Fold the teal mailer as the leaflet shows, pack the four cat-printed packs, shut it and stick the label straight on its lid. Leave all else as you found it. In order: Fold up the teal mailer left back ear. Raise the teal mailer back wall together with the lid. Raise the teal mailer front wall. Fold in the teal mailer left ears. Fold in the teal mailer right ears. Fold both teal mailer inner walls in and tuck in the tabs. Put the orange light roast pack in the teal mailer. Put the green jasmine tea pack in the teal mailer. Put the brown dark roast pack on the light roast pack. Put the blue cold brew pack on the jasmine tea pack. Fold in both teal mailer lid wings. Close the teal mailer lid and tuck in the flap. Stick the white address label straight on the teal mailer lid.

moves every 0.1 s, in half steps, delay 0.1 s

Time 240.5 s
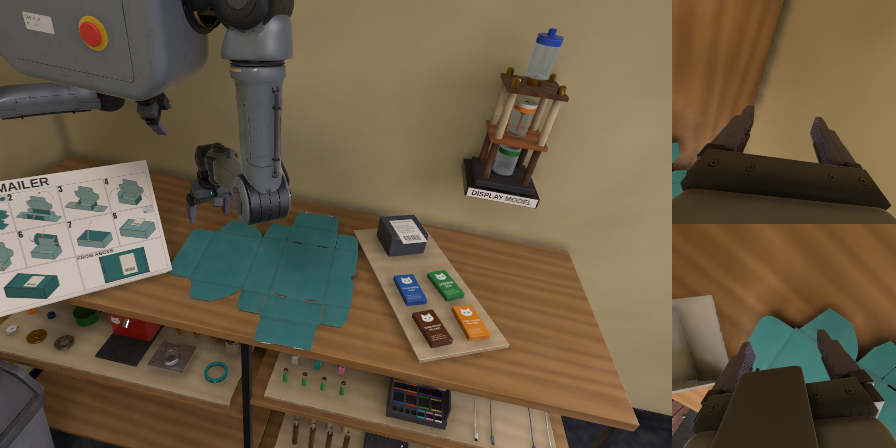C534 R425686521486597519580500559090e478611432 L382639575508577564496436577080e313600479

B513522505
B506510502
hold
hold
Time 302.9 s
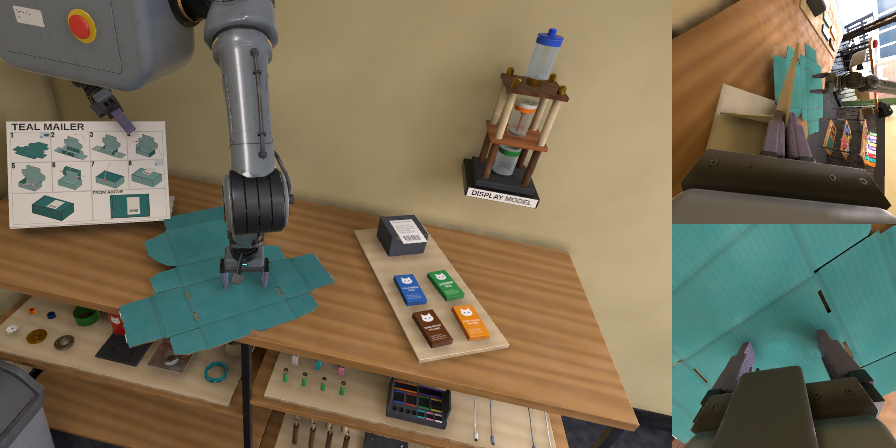C534 R462705470496598520599500516090e480590395 L363645562570560462518433428008e287564530

L498496502
hold
hold
hold
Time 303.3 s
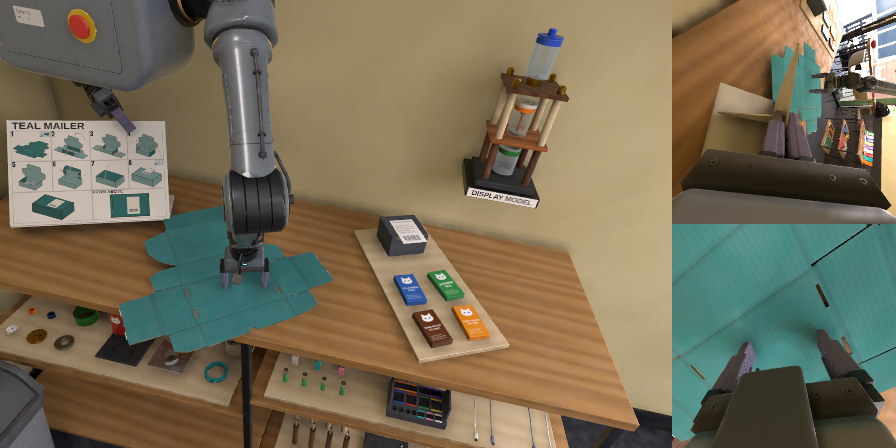C534 R462705470496598520599500516090e480590395 L363645563570560461518433428008e289564531

R500502500
hold
hold
hold
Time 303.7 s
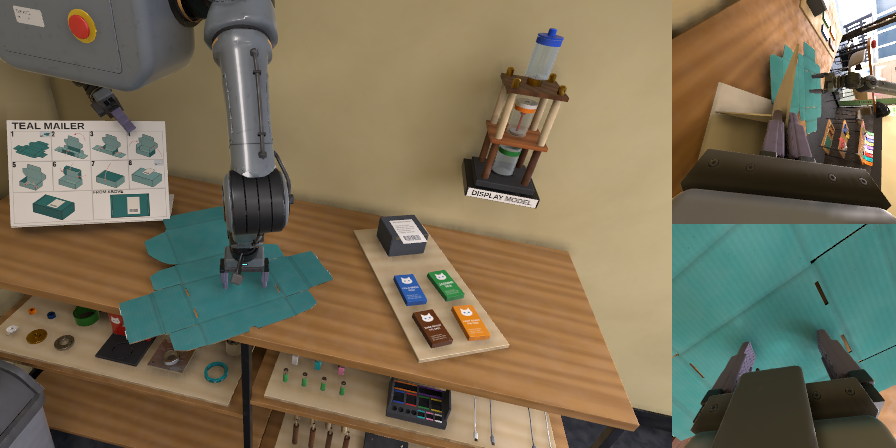C534 R462705470496598520599500516090e480590395 L363645563570560461518433428008e289564531

hold
hold
hold
hold
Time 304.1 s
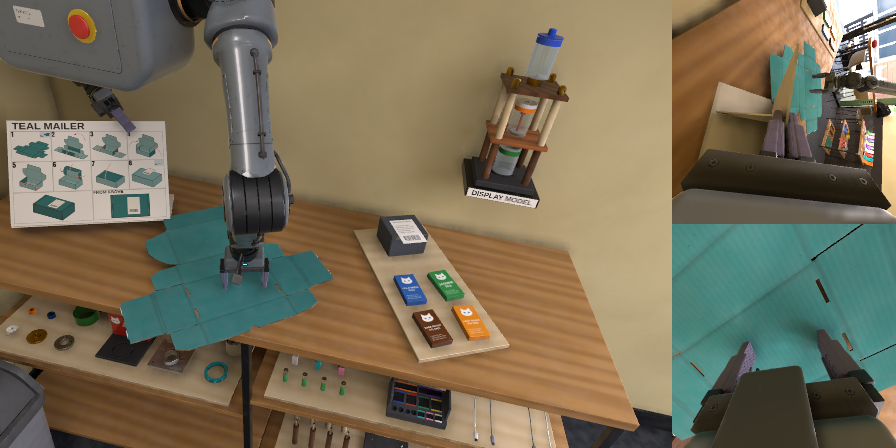C534 R462705470496598520599500516090e480590395 L363645563569561461518433428008e289564531

hold
hold
hold
hold
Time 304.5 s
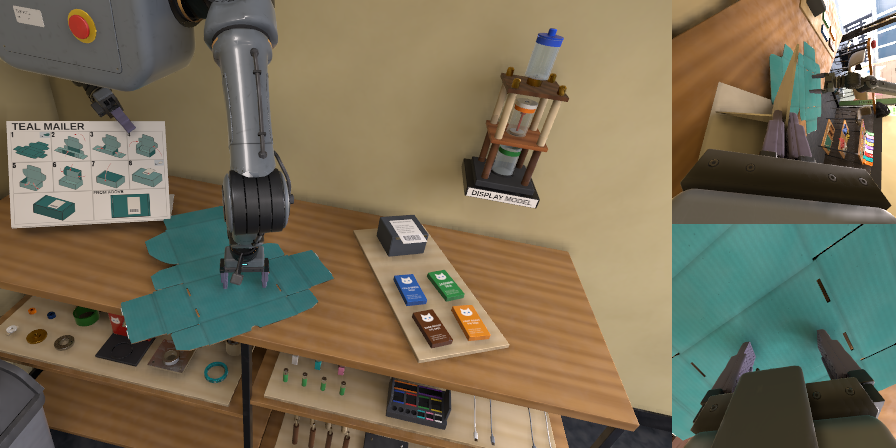C534 R462705470496598520599501516090e480590394 L363645563570560461518433428008e289564531

hold
hold
hold
hold
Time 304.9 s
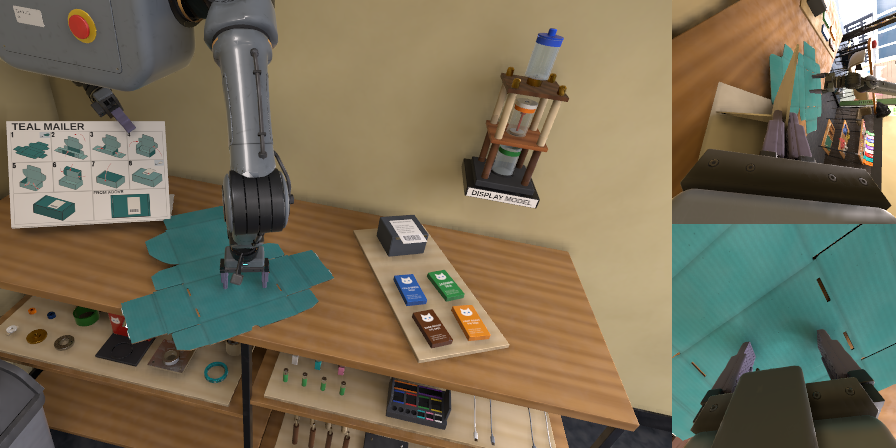C534 R462705470496598520599500516090e480590395 L363645563570560461518433428008e289564531

hold
hold
hold
hold
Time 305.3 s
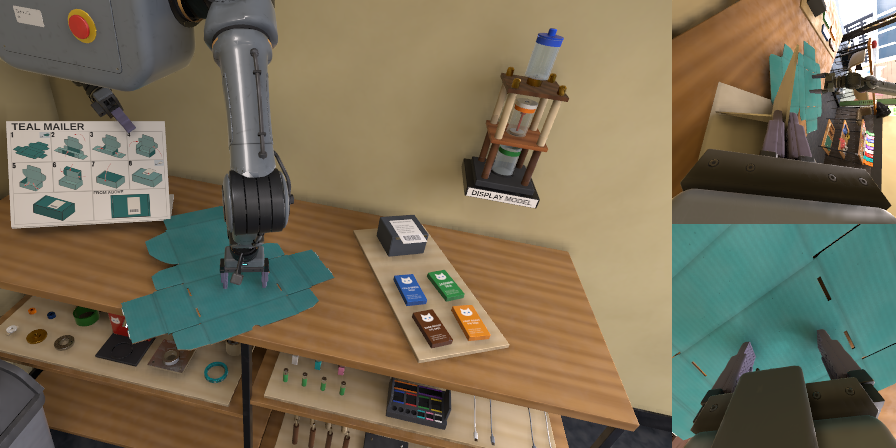C534 R462705470496598520599501516090e480590395 L363645563570560461518433428008e289564531

L500498500496500498500
hold
hold
hold
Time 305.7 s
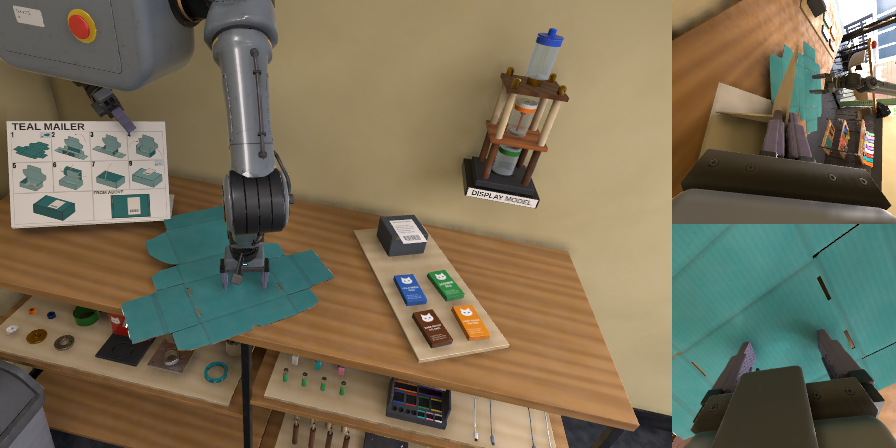C534 R462705470496598520599500516090e480590395 L363645563570560461518433428008e289564531

hold
hold
L498498498
hold
